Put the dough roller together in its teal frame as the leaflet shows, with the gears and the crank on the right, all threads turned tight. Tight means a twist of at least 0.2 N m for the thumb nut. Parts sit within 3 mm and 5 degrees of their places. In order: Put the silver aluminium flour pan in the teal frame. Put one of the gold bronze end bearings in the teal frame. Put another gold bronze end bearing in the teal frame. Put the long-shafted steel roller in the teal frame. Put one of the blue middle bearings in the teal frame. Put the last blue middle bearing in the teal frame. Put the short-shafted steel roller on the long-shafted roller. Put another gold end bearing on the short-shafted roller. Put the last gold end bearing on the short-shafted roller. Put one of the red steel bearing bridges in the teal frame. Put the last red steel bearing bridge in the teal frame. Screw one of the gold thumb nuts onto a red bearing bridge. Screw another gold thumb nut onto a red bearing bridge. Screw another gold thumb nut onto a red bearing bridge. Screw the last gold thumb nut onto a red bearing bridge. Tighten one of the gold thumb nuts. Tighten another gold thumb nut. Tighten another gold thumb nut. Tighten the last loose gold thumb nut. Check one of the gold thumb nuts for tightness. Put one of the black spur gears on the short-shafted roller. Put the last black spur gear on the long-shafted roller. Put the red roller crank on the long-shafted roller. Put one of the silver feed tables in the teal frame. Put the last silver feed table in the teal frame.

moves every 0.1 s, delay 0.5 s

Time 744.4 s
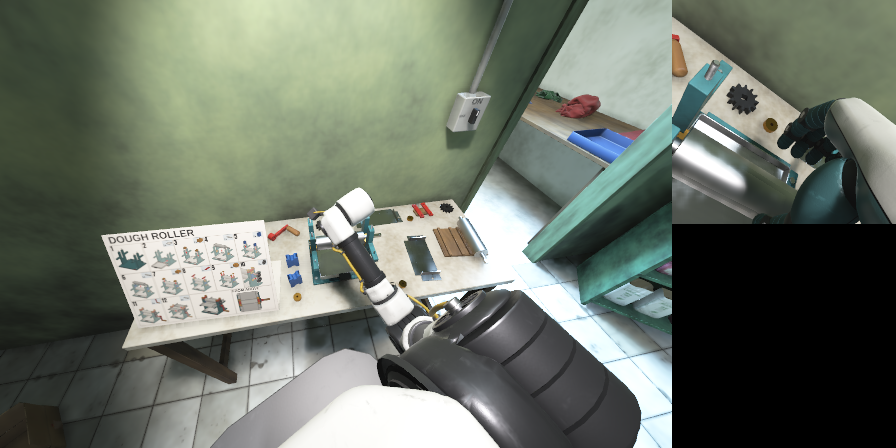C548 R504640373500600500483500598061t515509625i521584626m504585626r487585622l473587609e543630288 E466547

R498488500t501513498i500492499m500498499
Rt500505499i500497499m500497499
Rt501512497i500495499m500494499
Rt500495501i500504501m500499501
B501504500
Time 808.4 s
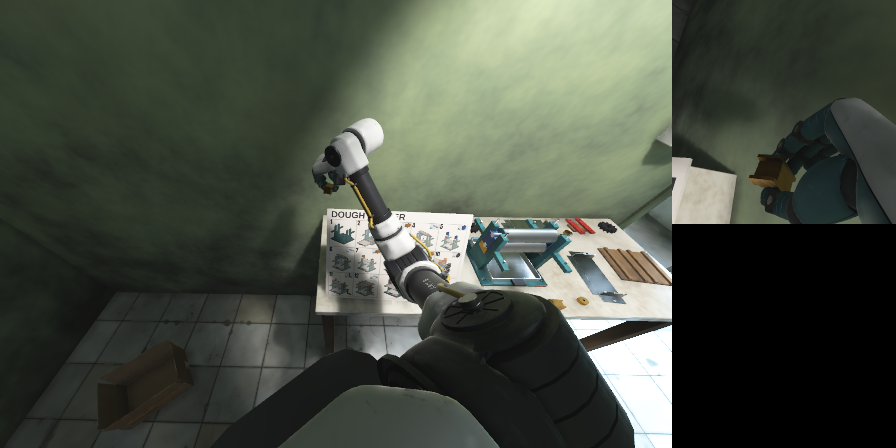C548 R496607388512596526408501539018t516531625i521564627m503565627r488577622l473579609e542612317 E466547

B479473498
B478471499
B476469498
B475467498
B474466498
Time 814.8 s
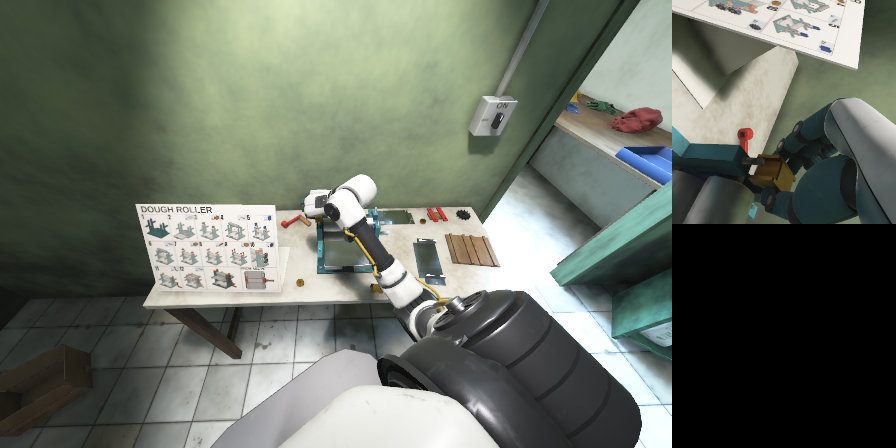C548 R487629378498583555400499499018t516531625i521564627m503565627r488577622l473579609e548626296 E466547

R499502498
hold
R499499499
hold
hold
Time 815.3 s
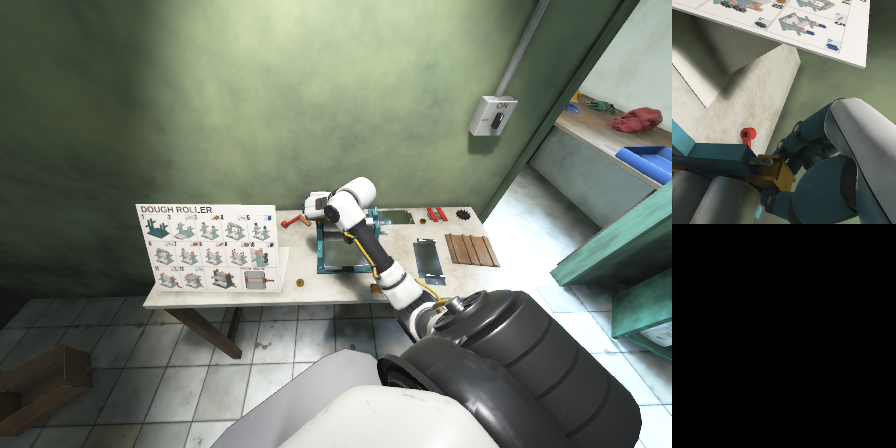C548 R487631379498583555400499499018t516531625i521564627m503565627r488577622l473579609e548626296 E466547

Rt499502500i500496499m500495499
Rt501500500i500500501m500499500
Rt500498500i500502500m500502500r500502500l500502500
Rt500497499i500505499m500505499r500505500l500504500
Rt500491499i500512499m500511499r500510500l500510500
Ri500508498m501507498r500506500l500506500
Rt500495500i500503499m501502499r500499500l500501500
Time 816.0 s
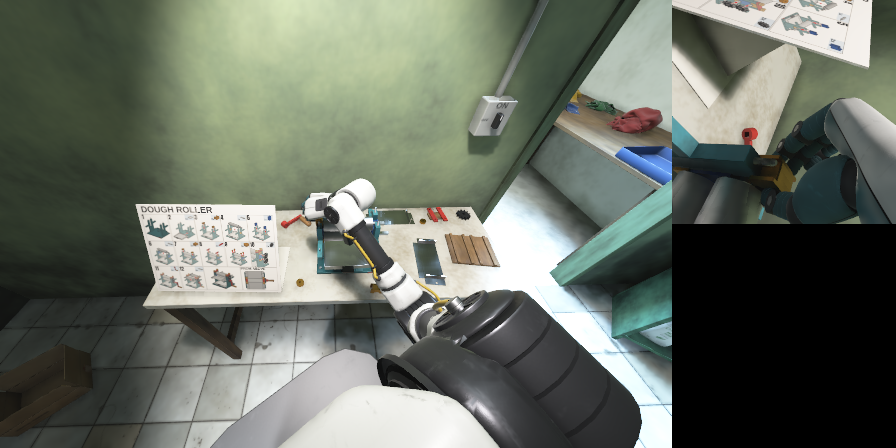C548 R487631379498583555400499499019t516531625i521564627m503565628r488577622l473579609e548626295 E466547

Rt499500500i500498499r500493500l499496500
R499496499t500502500i500498500r500491500l499494499
R499492499m500499499r500491500l499494499
R499482499i500499500r500492500l500492499
R500471499l499498499
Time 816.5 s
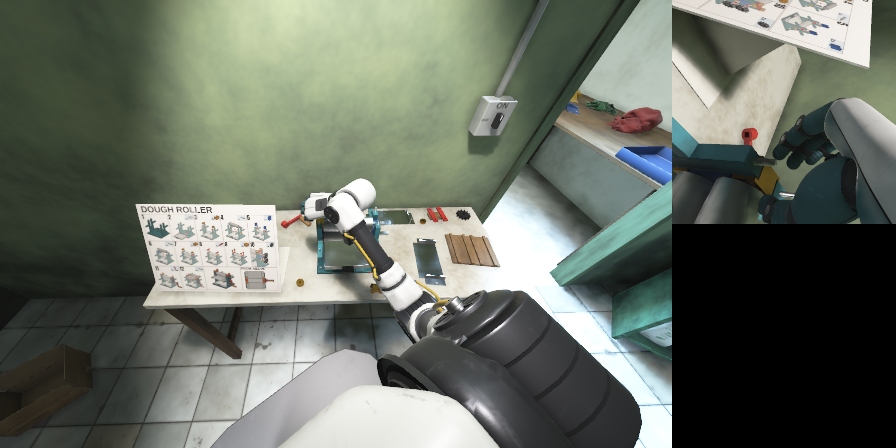C548 R487632379498583555400499499036t515522625i521574626m503574627r488586622l473588609e548626295 E466547

R500472499l500497499
R499484499
hold
hold
hold
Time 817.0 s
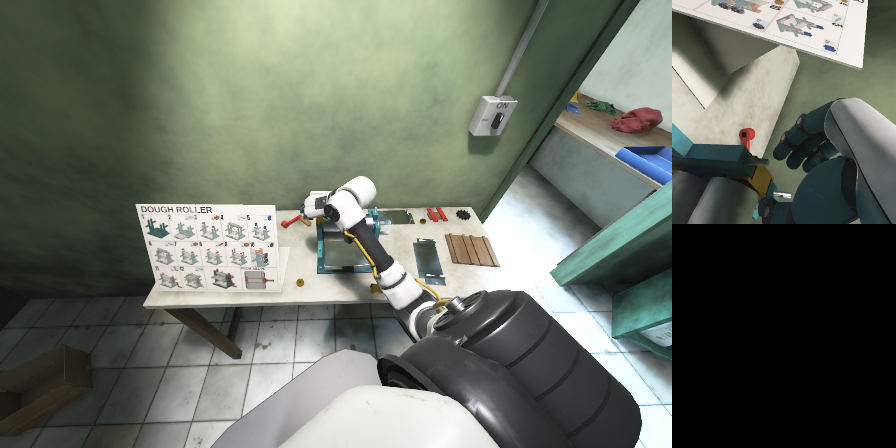C548 R487629379498583555400499499034t515523625i521571625m504571625r488574622l473576610e548626297 E466547

hold
R507495489497507499500t500498500i500501500m500501500r500502500l500502500
R515492480494514498500
R519495475492517498500
R519501476492517498500
R519506478493517498500
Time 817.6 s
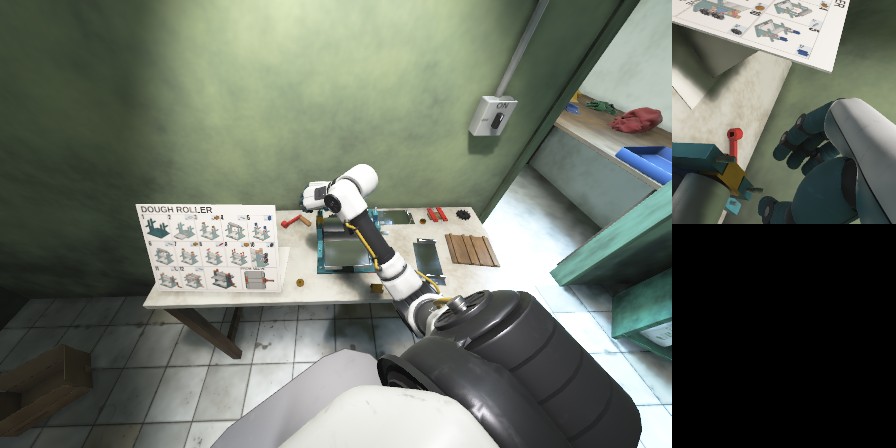C548 R487622379498583555400499499033t515523625i521571625m504571625r488571622l473573609e548624300 E466547

R518508480494518499500
R518509481495518499500
R517509482496518500500
R517509482496518500500
R517510483497519501500
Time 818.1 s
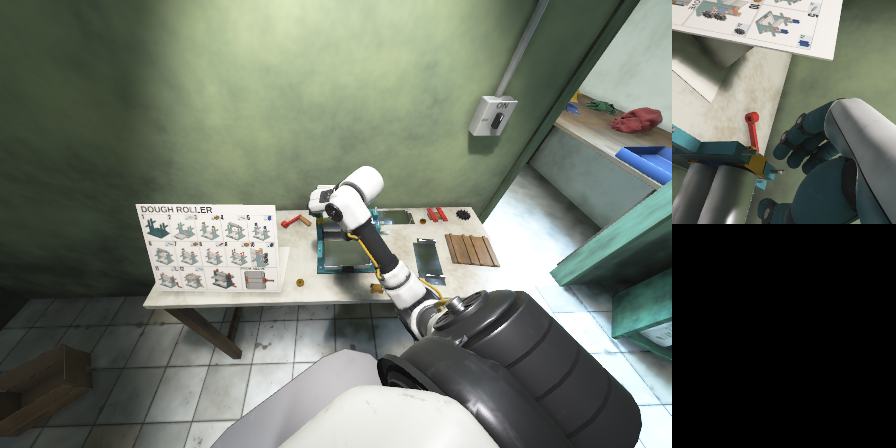C548 R494621370511588546402502520036t515521625i521572625m504572625r488573622l473575609e549626296 E466547

R517511484497519502500
R517511485497518502500
R517511485498518503500
R517512486498518503500
R517513486498518504500
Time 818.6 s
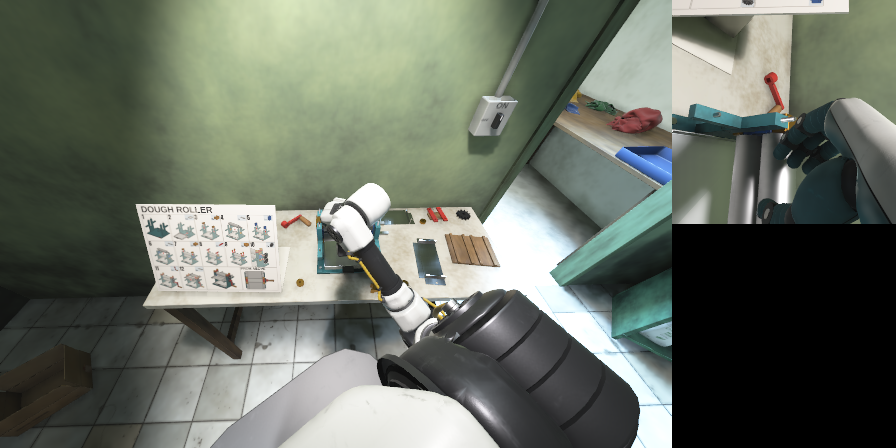C548 R505626360524592532413505550036t515521625i521572625m504572625r488573622l473575609e550630286 E466547

R517513486499518505500
R518513486499517505500
R518514487499517506500
R518515488499517506500
R518516488499517507500
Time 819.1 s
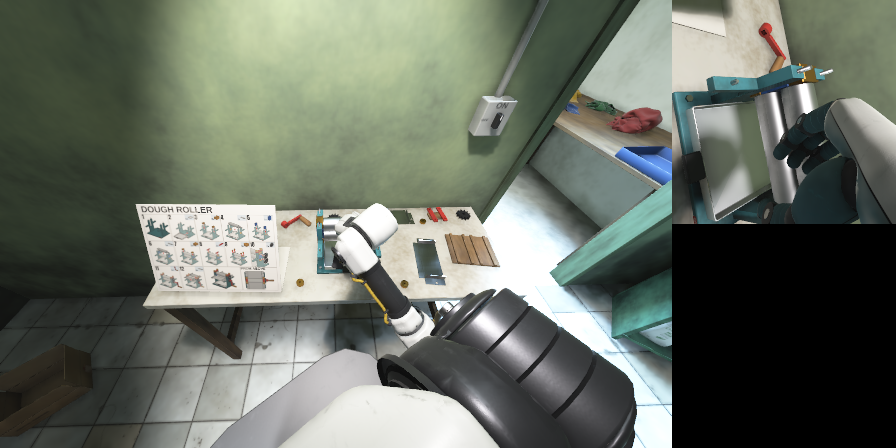C548 R514633352527594519434504575036t515521625i521572625m504572625r488573622l473575609e555632275 E466547

R519517488499517508500
R519519488499517508500
R520521488499517508500
R521523488499517509500
R521526489499516509500
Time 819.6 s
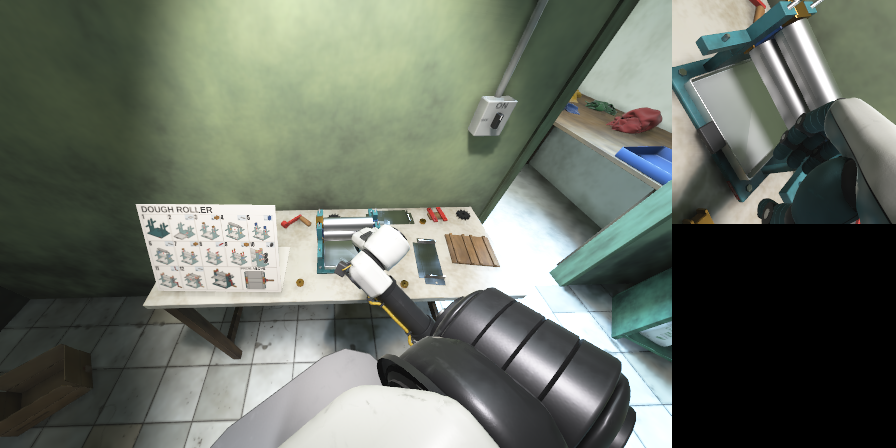C547 R524641345522597509460500592036t515521625i521572625m504572625r488573622l473575609e570628265 E466547

R519528491499515509500
R511519495499510506500
hold
hold
hold
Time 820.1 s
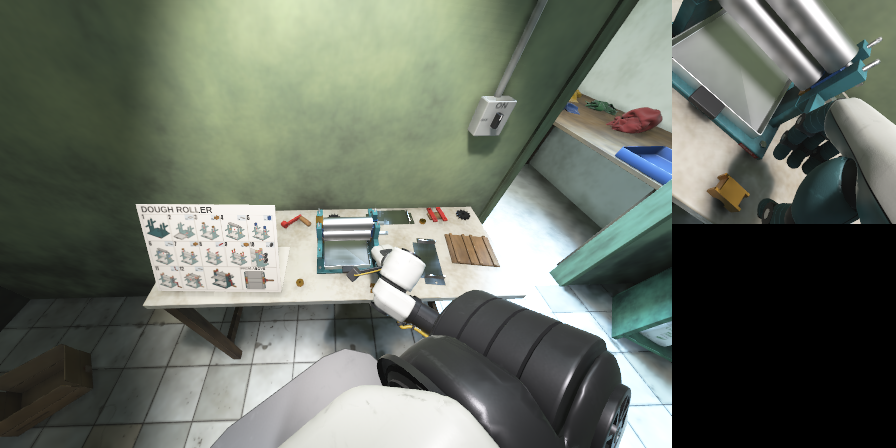C547 R535651339509600502490499599036t515521625i521572625m504572625r488573622l473575609e592614259 E466547

R498499500
R497501501
R491510506
R484520511
R483525509
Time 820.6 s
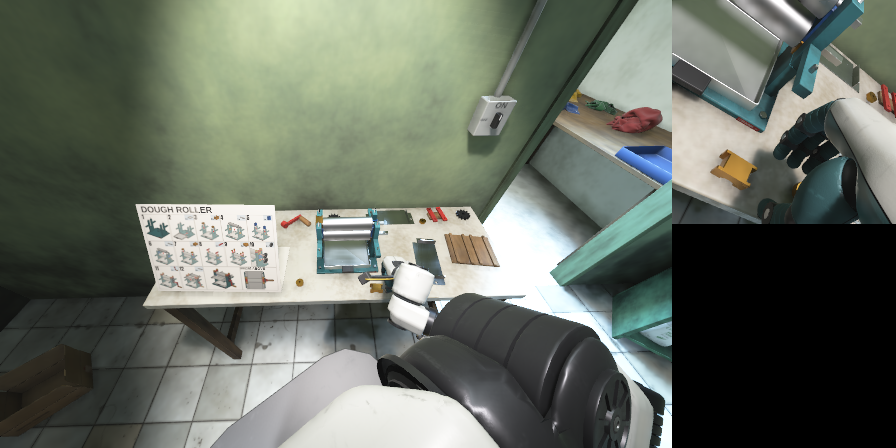C547 R540659336500600500504500600036t515521625i521572625m504572625r488573622l473575609e599606258 E466547

R489523505
R496522502
R499520501
R499513500
hold
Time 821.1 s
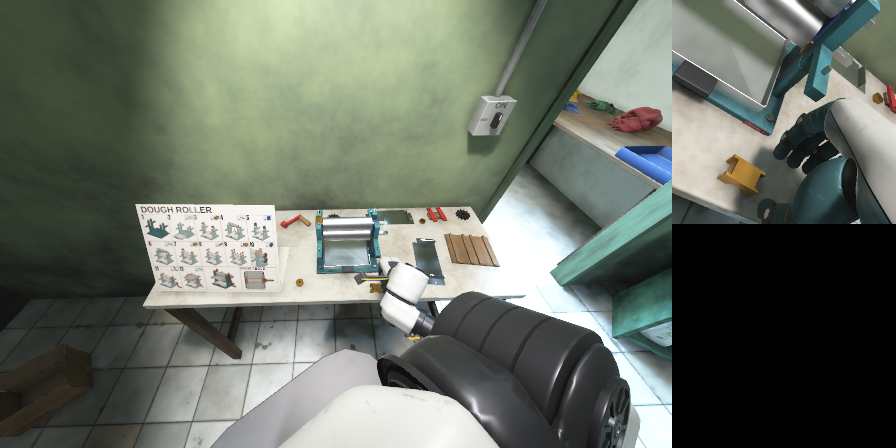C547 R537663339500600500504500600036t515521625i521572625m504572625r488573622l473575609e589615254 E466547

hold
hold
hold
hold
R499499501
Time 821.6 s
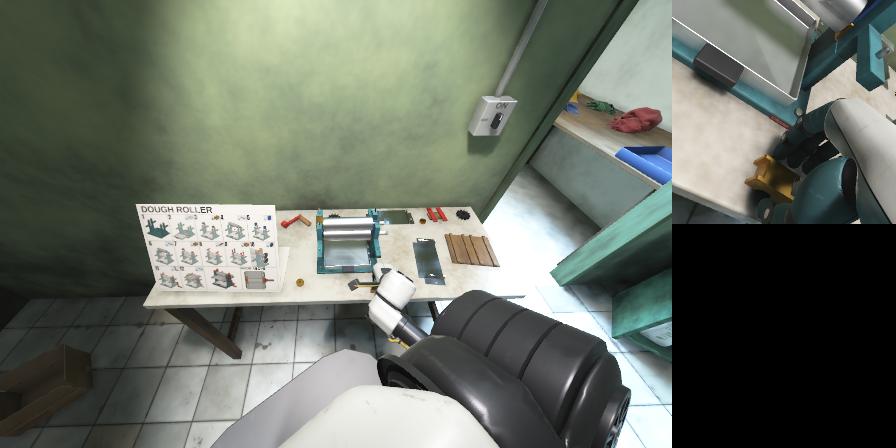C547 R535674340500600500504500600036t515521625i521572625m504572625r488573622l473575609e579623249 E466547

R498500502
hold
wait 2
Rt501509500i500493500m500493500
Rt501513500i500494501m500494502
Ri500494501m500493501
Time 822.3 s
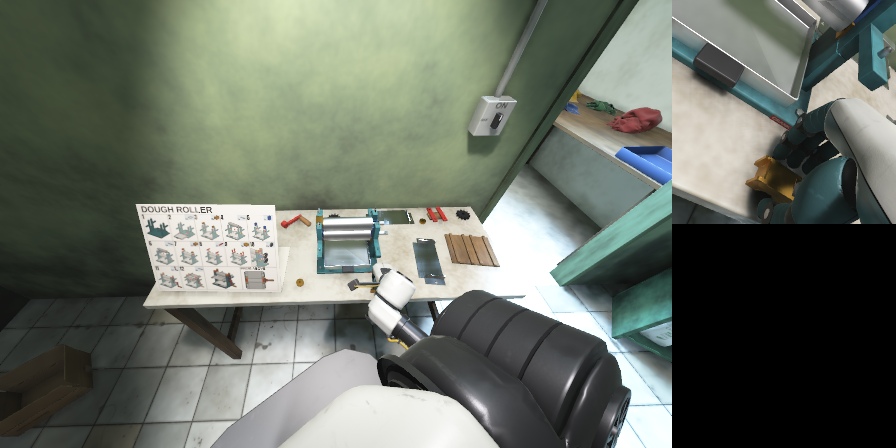C547 R534675340500600500504500600036t515521625i521572625m504572625r488573622l473575609e579623249 E466547

Ri500493500m500492500
Rt501508499i500491499m500491498
R499499500t501511497i500490498m500490497
Rt501515496i500491498m500489496
Rt500516496m500488496
Rt500517495m500488495
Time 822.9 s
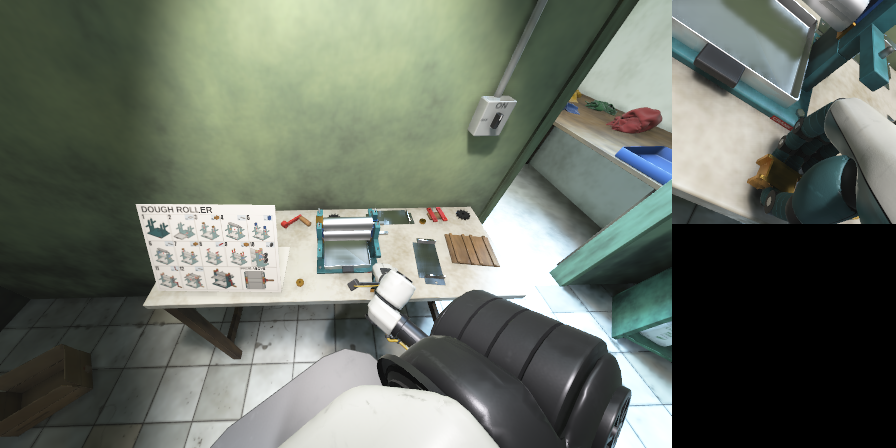C547 R534675340500600500504500600021t516531625i521567627m504566627r488573622l473575609e579623249 E466547

Rt499518495m501487494
hold
hold
R499490500
R498480500
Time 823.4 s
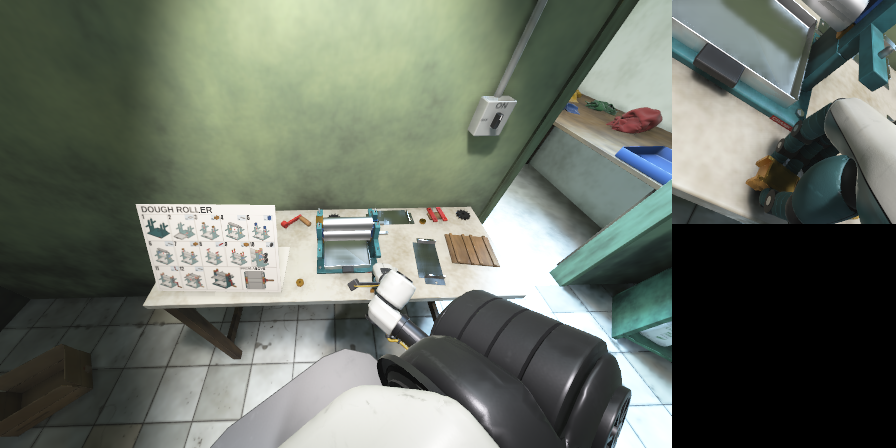C547 R535675340500600500504500600018t516530626i521563627m503562627r488573622l473575609e579623249 E466547

R496474497500501500500
R493473494
R486470494499501501500
R478466496498499501500
R471463501497494500500
R469461505496489499500
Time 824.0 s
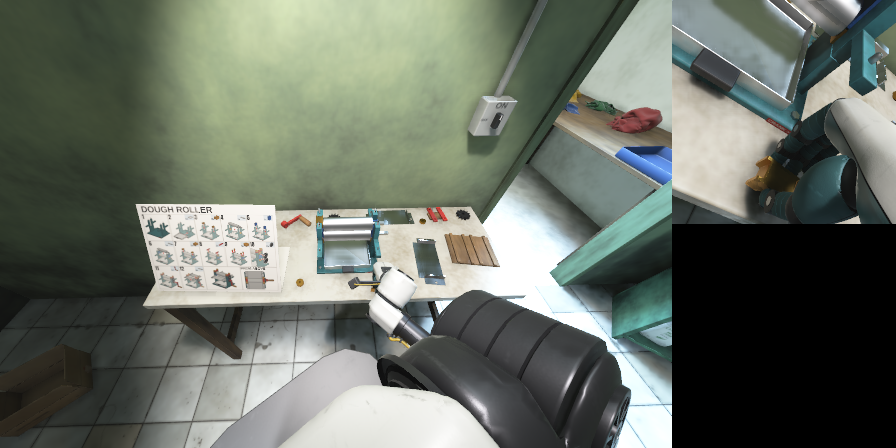C547 R535671340500600500504500600018t516529626i521563627m504561626r488573622l473575609e581622250 E466547

R470463508495486499500
R473468509495484498500
R475471510496483497500
R476472510496483497500
R474471511496483497500
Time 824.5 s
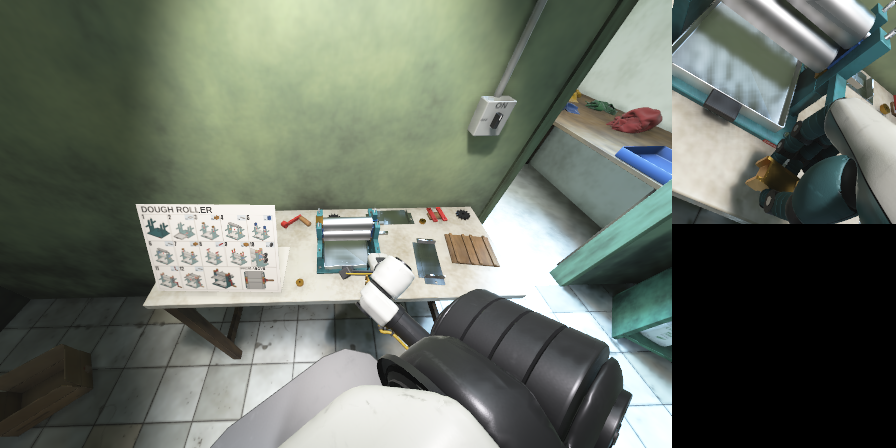C547 R527656338499600498502502600018t516529626i521563627m504561626r488573622l473575609e573626252 E466547

R474473512497484497500
R482481508498489498500
hold
R499498499
hold
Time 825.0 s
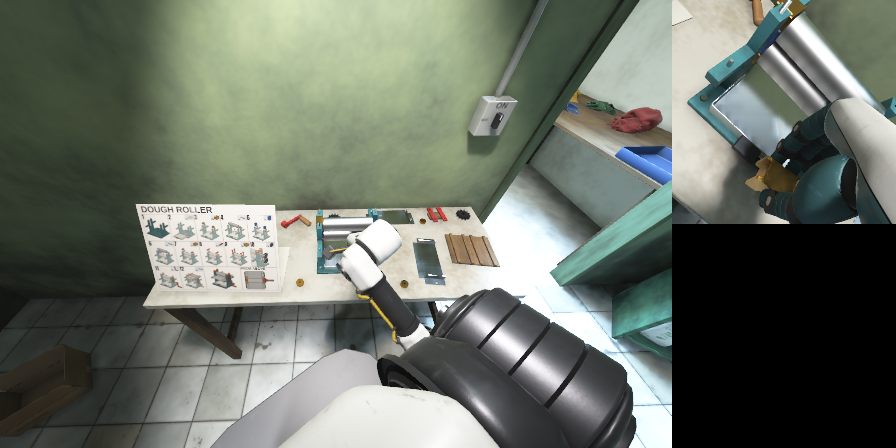C548 R514640342505599491475510596018t516529626i521563627m504561626r488573622l473575609e557632269 E466547

hold
hold
hold
R498499499
hold
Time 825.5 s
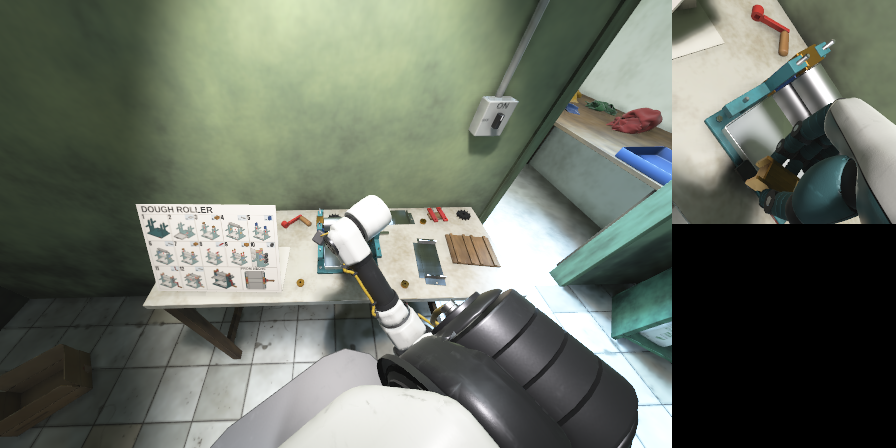C548 R508632345509599489460514591018t516529626i521563627m504561626r488573622l473575609e547633279 E466547

hold
R498498499
hold
hold
B499499500
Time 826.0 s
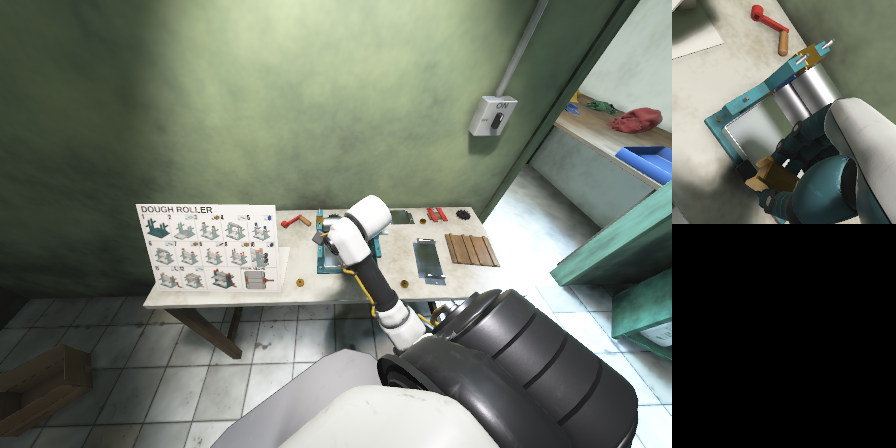C548 R508632345509599489460514591018t516529626i521563627m504561626r488573622l473575609e546633279 E466547

B498497502
B496495504
B493493505
B491490506
B489488508
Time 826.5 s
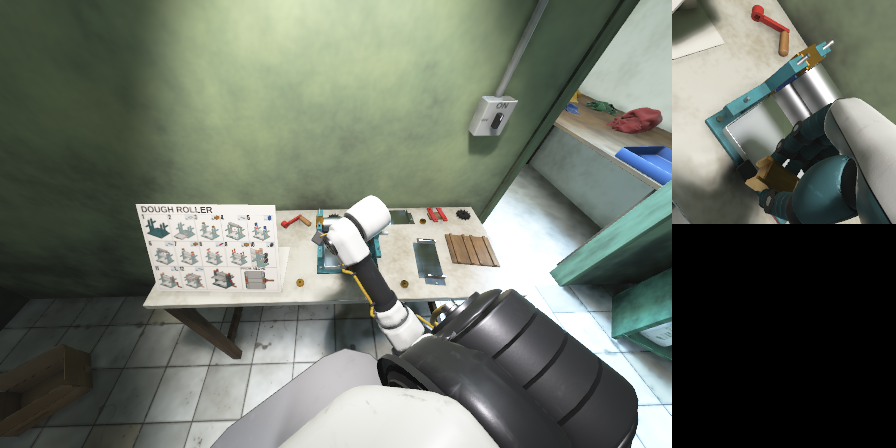C548 R507632345509599489460514591018t516529626i521563627m504561626r488573622l473575609e545633279 E466547

B487485511
B485483512
B483480514
B481478515
B480476516
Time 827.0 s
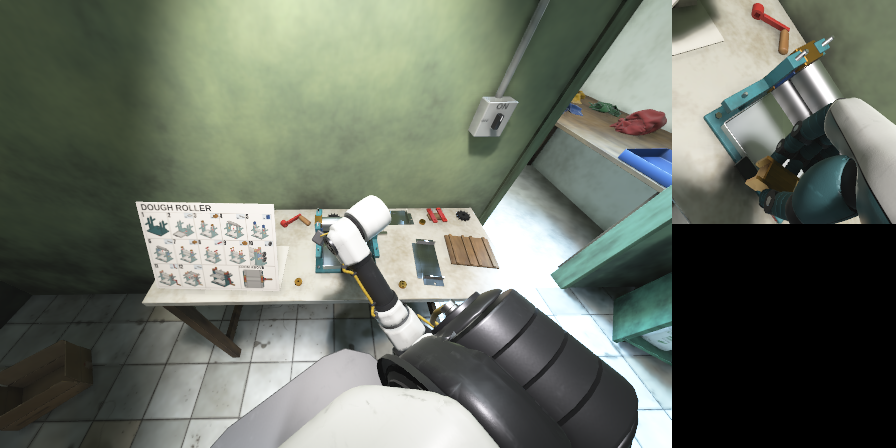C548 R508633345509599489460514591018t516529626i521563627m504561626r488573622l473575609e547633279 E466547

B478474518
B476472519
B475471520
B474469521
B472467522
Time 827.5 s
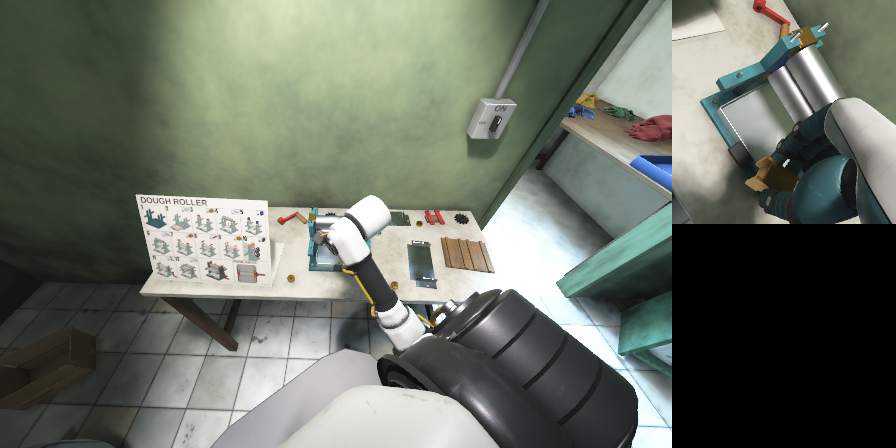C548 R508633345509599489460514591018t516529626i521563627m504561626r488573622l473575609e546633279 E466547

B472466523
B471466524
B470465525
B469464525
B469463525
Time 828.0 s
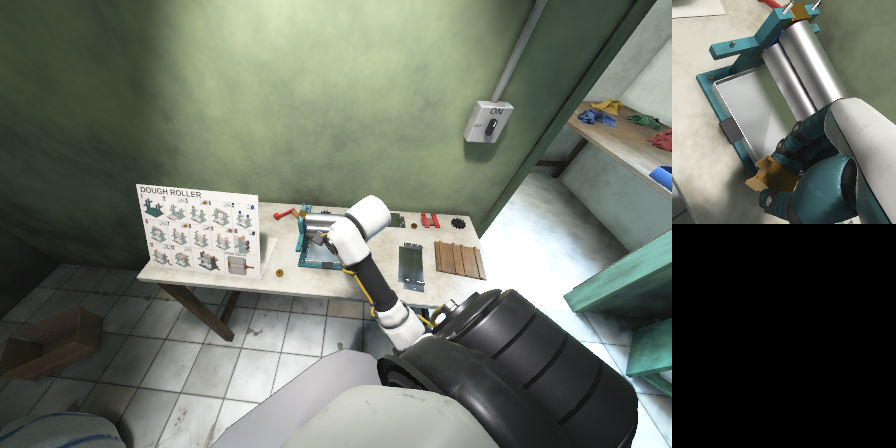C547 R508632345509599489460514591018t516529626i521563627m504561626r488573622l473575609e546633279 E466547

B469463525
B469463525
B468462526
B469463525
B469463525
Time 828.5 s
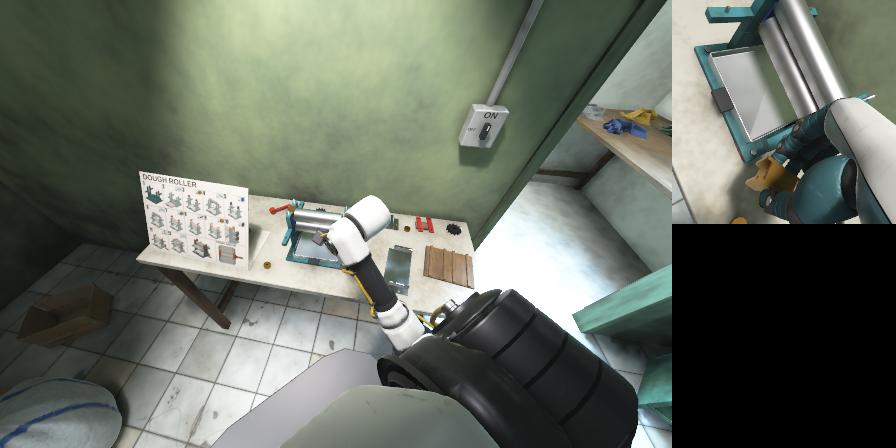C548 R508632345509599489460514591018t516529626i521563627m504561626r488573622l473575609e546633279 E466547

B470464524
B470465524
B471467523
B472467523
B474468522
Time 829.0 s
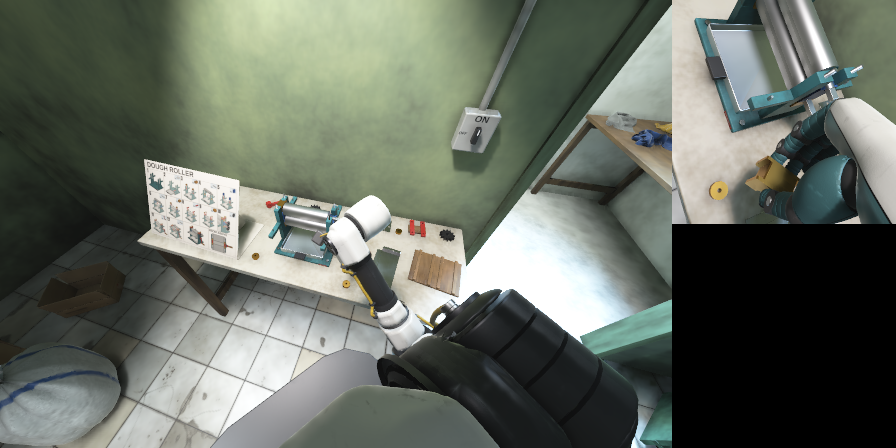C547 R507632345509599489460514591018t516529626i521563627m504561626r488573622l473575609e545633279 E466547

B475470521
R499499500 B476472519
B477473518
B479475517
B480477516
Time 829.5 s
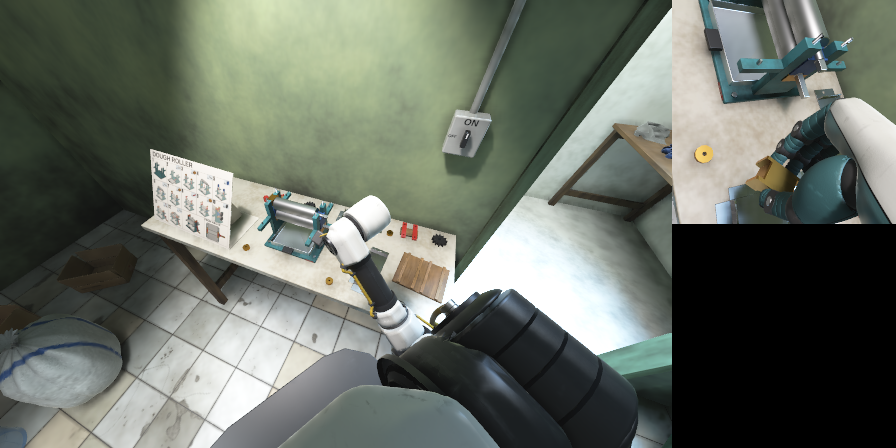C547 R507632345509599489460514591018t516529626i521563627m504561626r488573622l473575609e545633279 E466547

B482480514
B484482513
B486484511
B488486509
B491489507
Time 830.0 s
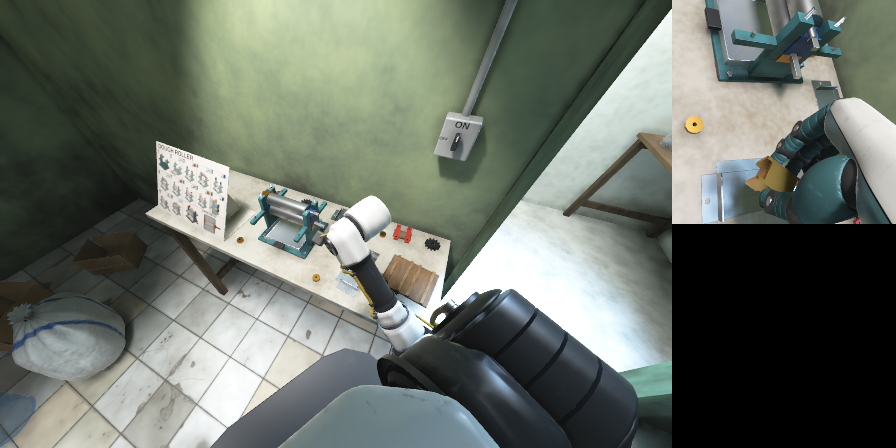C547 R507632345509599489460514591018t516529626i521563627m504561626r488573622l473575609e545633279 E466547

B493492506
B495494505
B497497503
hold
hold
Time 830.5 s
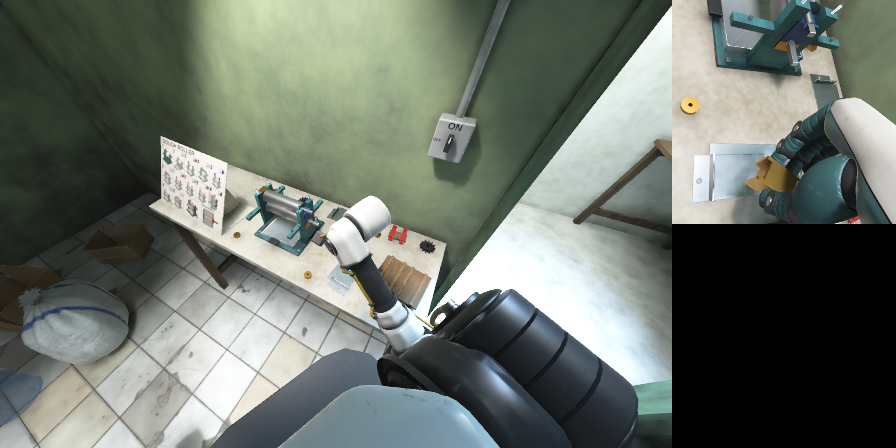C547 R507632345509599489460514591018t516529626i521563627m504561626r488573622l473575609e545633279 E466547

hold
hold
hold
hold
hold
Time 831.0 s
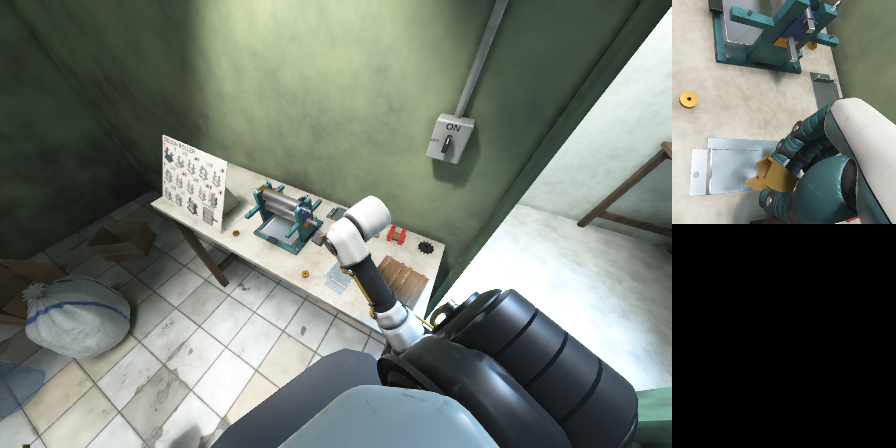C548 R507632345509599489460514591018t516529626i521563627m504561626r488573622l473575609e545633278 E466547

hold
R490493519502495500500
R481489539503489499500
R474486550503485499500
R472487550503483500500
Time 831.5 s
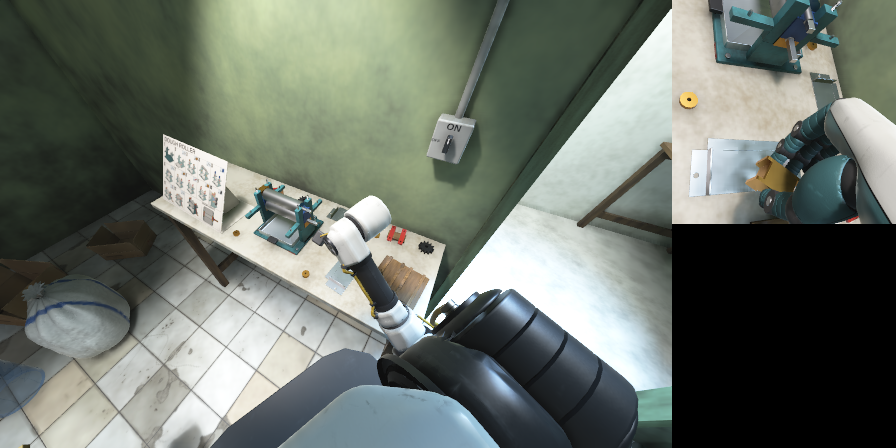C548 R508633345509599489460514591018t516529626i521563627m504561626r488573622l473575609e546633279 E466547

R471486547504482501500
R470486543503481503500
R469486540502481504500
R470486539502481504500
R468487539501481505500
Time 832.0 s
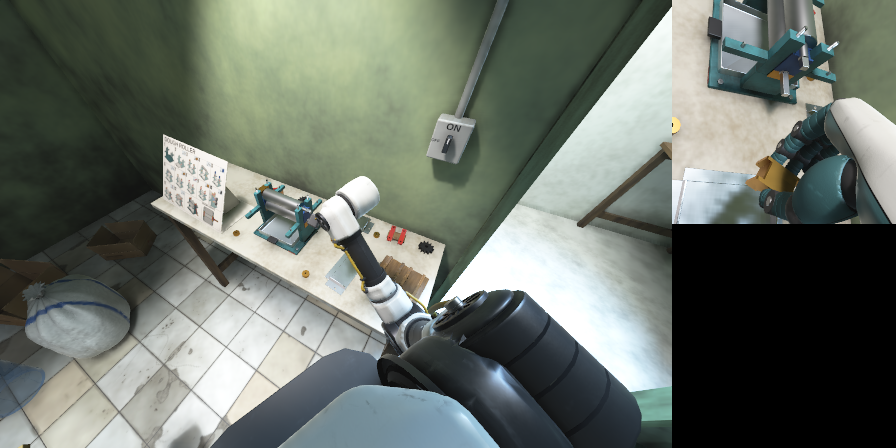C548 R500629361511599494447512584018t516529626i521563627m504561626r488573622l473575609e541630290 E466547

R466488539501482505500
R466492535501484505500
R469498529501487505500
R480509517501492503500
R491517507501496502500
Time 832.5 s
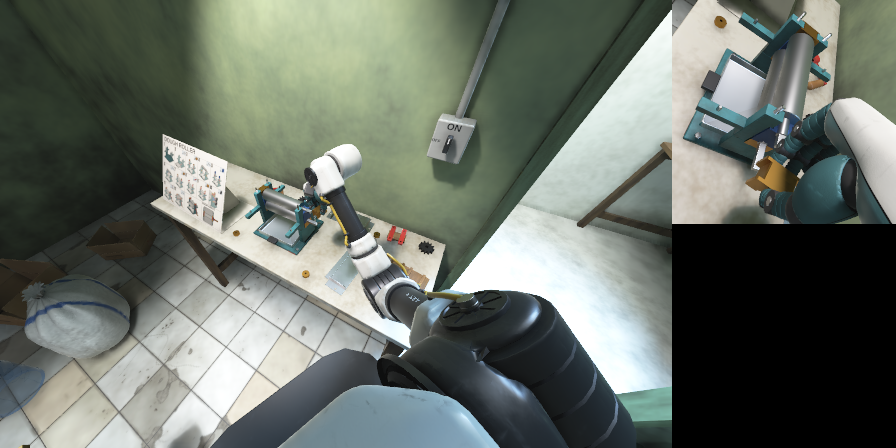C548 R485623383508600500422506562018t516529626i521563627m504561626r488573622l473575609e530619309 E466547

R497513500
hold
hold
R499498498
hold
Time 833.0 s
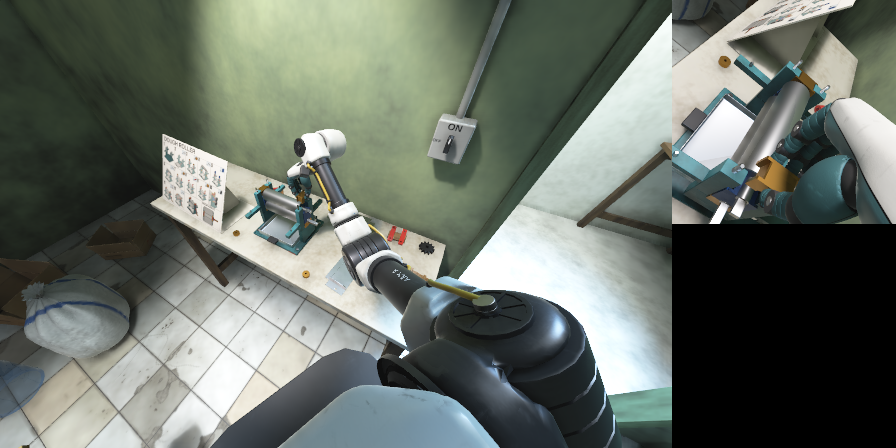C548 R471624397501600500410501543018t516529626i521563627m504561626r488573622l473575609e519605320 E466547

R500498498
hold
hold
R500498498499499499500
R500500498497499499500
R500502499497499499500
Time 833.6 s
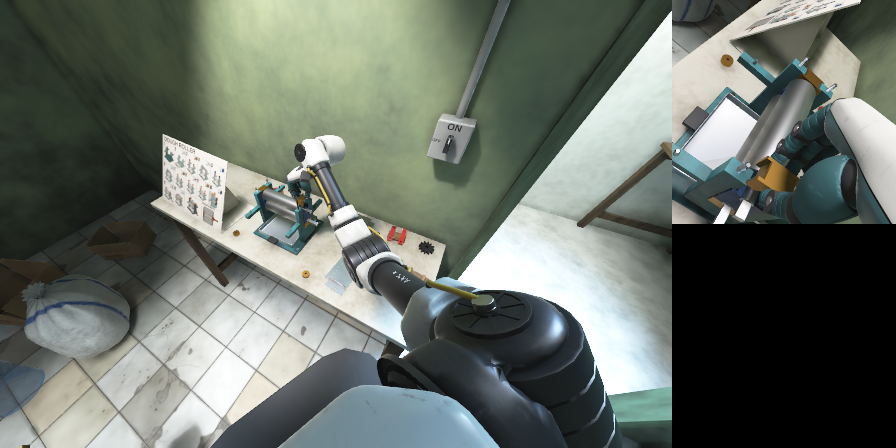C548 R471627398500600501409500542018t516529626i521563627m504561626r488573622l473575609e518606319 E466547

R500503499
R500501499
R500501499
R500502499
R500502498
